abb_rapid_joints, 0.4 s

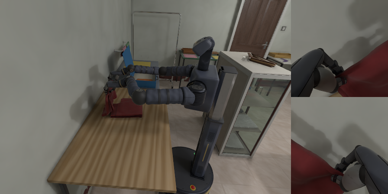R joints 73 19 -63 60 55 -34 13, 797 -56 1011, 42 26 -87, 78 38 49, 3, tips 19 32 124, 21 50 126, 7 50 125, -13 47 122, -28 49 109. L joints 88 26 -95 86 22 -74 92, 729 118 1010, 48 9 -87, -84 -24 -48, 2, tips 16 -34 125, 21 -52 126, 6 -52 126, -13 -48 122, -27 -49 109. Torso joints 671. Base. Camera 123 1089 1607, 25 -83 -50, -95 -30 4
T_ROB_R: MoveAbsJ [72.9,19.3,-62.7,59.6,54.9,-33.6,13.2], vmax, fine, tool0;
T_ROB_R: g_MoveTo 3.1;
T_ROB_R: Set_thumb [18.5,31.9,124.2];
T_ROB_R: Set_index [21.3,50.3,125.7];
T_ROB_R: Set_middle [7.2,49.7,125.0];
T_ROB_R: Set_ring [-12.5,47.2,122.0];
T_ROB_R: Set_little [-27.5,49.3,109.1];
T_ROB_L: MoveAbsJ [88.2,25.6,-94.7,86.3,22.0,-73.7,91.6], vmax, fine, tool0;
T_ROB_L: g_MoveTo 2.3;
T_ROB_L: Set_thumb [15.7,-34.5,124.6];
T_ROB_L: Set_index [21.4,-51.8,126.1];
T_ROB_L: Set_middle [5.7,-51.7,126.1];
T_ROB_L: Set_ring [-13.2,-48.5,121.7];
T_ROB_L: Set_little [-27.1,-49.2,108.7];
Set_torso [670.9];
Set_base [0.0,0.0,0.0];

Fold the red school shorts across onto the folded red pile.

T_ROB_R: MoveAbsJ [66.7,24.9,-61.4,70.7,46.1,-32.7,21.0], vmax, fine, tool0;
T_ROB_R: g_MoveTo 0.0;
T_ROB_R: Set_thumb [20.7,72.4,103.3];
T_ROB_R: Set_index [18.4,25.7,112.8];
T_ROB_R: Set_middle [5.2,39.5,119.5];
T_ROB_R: Set_ring [-12.5,47.7,121.8];
T_ROB_R: Set_little [-27.7,50.0,109.1];
T_ROB_L: MoveAbsJ [85.5,26.1,-96.6,92.6,16.8,-78.5,96.8], vmax, fine, tool0;
T_ROB_L: g_MoveTo 0.0;
T_ROB_L: Set_thumb [20.4,-76.1,102.7];
T_ROB_L: Set_index [18.2,-25.3,112.6];
T_ROB_L: Set_middle [5.0,-38.9,118.6];
T_ROB_L: Set_ring [-12.8,-47.6,121.1];
T_ROB_L: Set_little [-27.1,-49.6,109.2];
Set_torso [672.9];
